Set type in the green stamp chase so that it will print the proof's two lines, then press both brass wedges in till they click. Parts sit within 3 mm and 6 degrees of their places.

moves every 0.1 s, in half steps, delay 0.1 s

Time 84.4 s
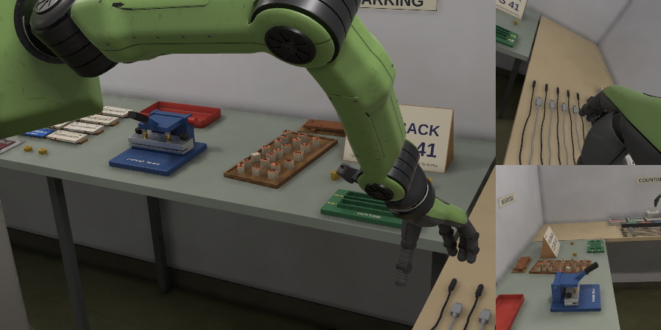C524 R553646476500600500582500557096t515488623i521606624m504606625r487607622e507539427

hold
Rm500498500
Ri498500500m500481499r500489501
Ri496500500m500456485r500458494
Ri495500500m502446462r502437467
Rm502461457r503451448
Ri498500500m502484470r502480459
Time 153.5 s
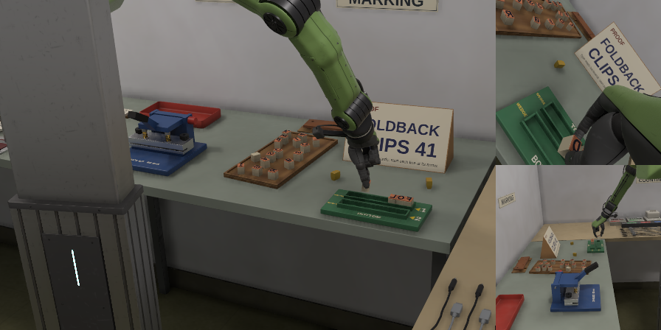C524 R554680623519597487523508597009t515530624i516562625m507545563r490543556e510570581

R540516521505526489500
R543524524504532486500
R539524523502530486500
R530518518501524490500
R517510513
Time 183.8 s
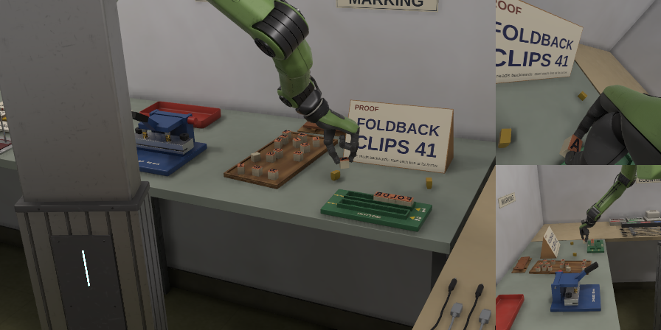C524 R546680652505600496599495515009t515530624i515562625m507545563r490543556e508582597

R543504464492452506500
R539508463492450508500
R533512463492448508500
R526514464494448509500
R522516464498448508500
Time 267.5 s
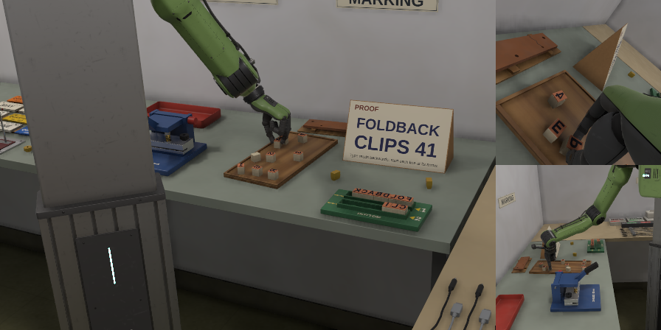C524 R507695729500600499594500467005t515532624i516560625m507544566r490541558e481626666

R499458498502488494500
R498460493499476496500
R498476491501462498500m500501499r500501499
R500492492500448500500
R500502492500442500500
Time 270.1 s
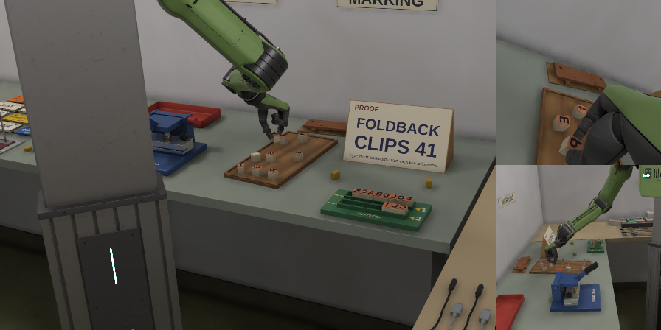C524 R504691726503600501587497549006t516532624i516560625m507545563r490543556e496617645

R502518501499498502500
R500514500499498502500
R500512500
R500512500499498502500
hold
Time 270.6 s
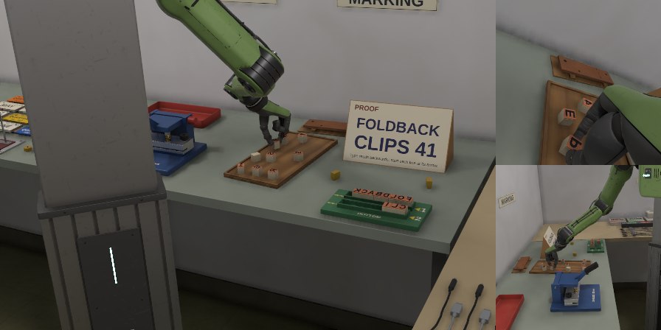C524 R505695726501600500587499550006t516532624i516560625m507545563r490543556e495619645

hold
hold
Rt501506499i501494499
Rt500499500i500499500
Rt500499500i500501500
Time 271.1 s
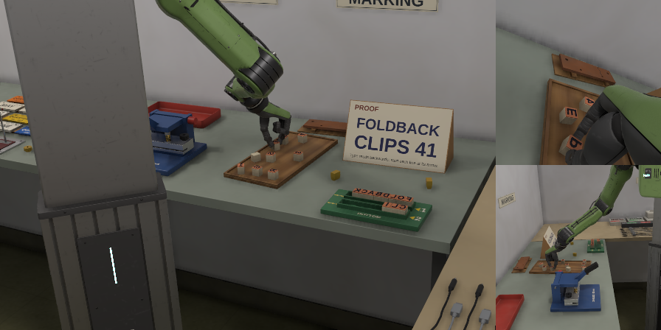C524 R505695726501600500586499550006t516531624i516560626m507545563r490543556e495619645

Rt500498500i500503500
Rt500497500i499504500
hold
Rt500499500i500503500m500500502r500498503
Rm500500504r500499505
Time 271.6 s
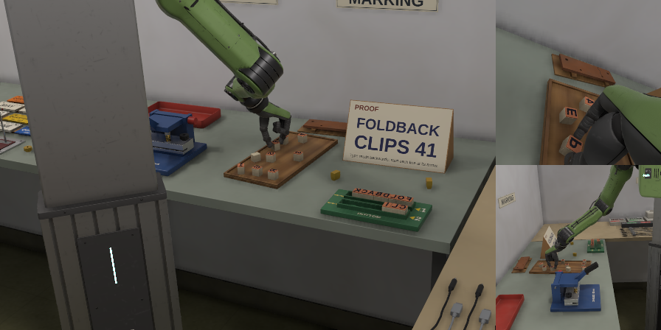C524 R505695726501600500586499550013t515527624i515564626m507545563r490543556e495619645

Rm500499504r500499505
Rm500499507r500499506
R500490500501500498500t500497500i500503500
R500474500501500496500m500501504r500499504
R498464499503508497500m500500502
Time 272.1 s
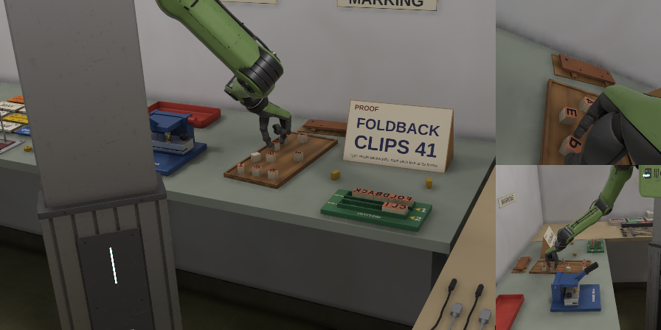C524 R505694726502600501586498550015t515526624i516568626m507544572r490541564e496618645

R498464501505520497500i499501500m499500502
R498472501506534500500
R499484502508544502500m500500501
R499494502509552505500
R499500502509554505500
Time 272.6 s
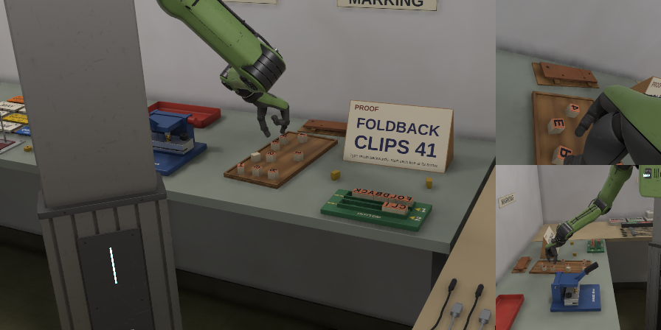C524 R505687726503600505595496530017t515525624i515569626m506544574r490541566e496618647

R498500499510554503500
R498500499508554502500
R498500499508554500500
R498500499509554498500
R498500499509554498500
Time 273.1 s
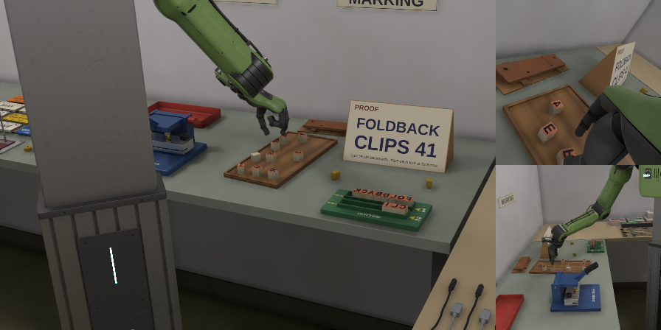C524 R504688727505599512597498477017t515525624i515569626m506544574r490541566e487624656

R498500499507554496500
R498500499508554494500
R498500501508554494500
R495500503508552492500
R495502505508550492500
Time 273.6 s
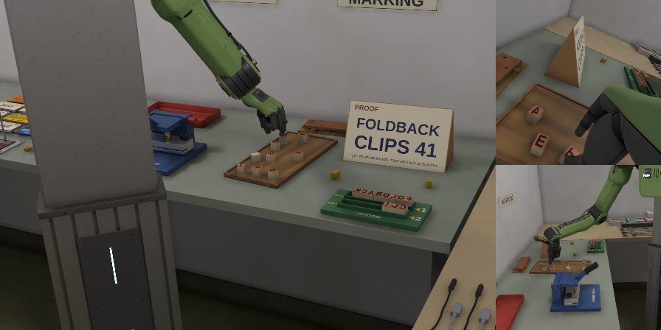C524 R504688727516598515575498434017t515525624i515569626m506544574r490541566e480627666

R493502504506544491500
R493502502504534493500
R495502503503522497500
R498502501501510498500
hold
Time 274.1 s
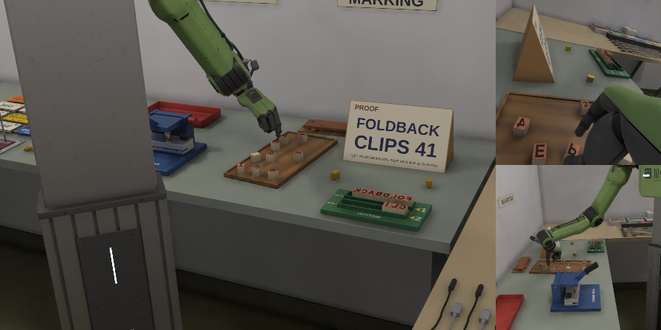C524 R503688728526596513551498414017t515524624i515569626m506544574r490541566e476627673

hold
R503510490504500499500
R505518483507500498500
R504524485
R502524494501500502500
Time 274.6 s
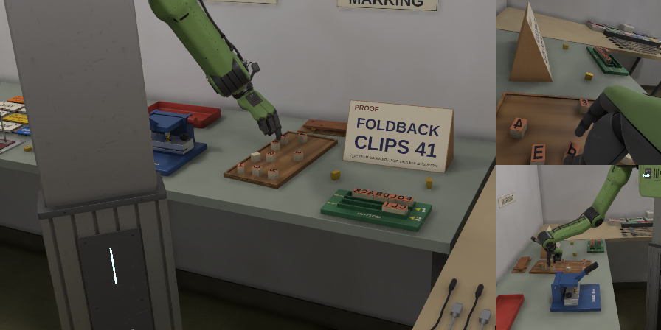C524 R504690726527595515551499414017t515524624i515569626m506544574r490541566e476627671

R500522500499500504500
R499520502
R499512502499500502500
R500504500
hold
